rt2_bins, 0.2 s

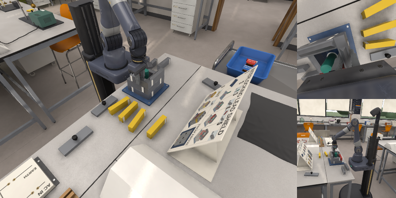R 380 -117 114, 0 0 -100, 0 -100 0, 25. Base. Camera 820 -595 644, -44 54 -72, 79 61 -3

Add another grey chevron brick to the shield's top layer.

0 128 128 125 128 128 128 163 128 128 128
